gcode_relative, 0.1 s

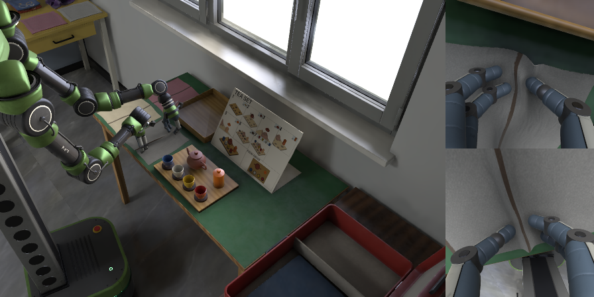R 467 118 17, 0 -1 -100, 4 -100 1, 23, tips 0 -14 146, 12 19 147, -12 34 147. L 646 155 17, 0 1 -100, 38 -92 -1, 23, tips 0 16 146, 12 -30 146, -12 -18 147. Base. Camera 172 -1313 1338, 33 64 -69, 89 -46 0

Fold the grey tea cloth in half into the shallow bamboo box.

T1 G91 G1 X0.0 Y0.0 Z0.0 A0.0 B0.0 C0.0 S6.4
T1 M100 (thumb) 0.0 1.7 0.2
T2 G91 G1 X0.0 Y0.2 Z-0.9 A0.0 B0.0 C0.0 S6.3
T2 M100 (thumb) 0.0 -1.9 0.2
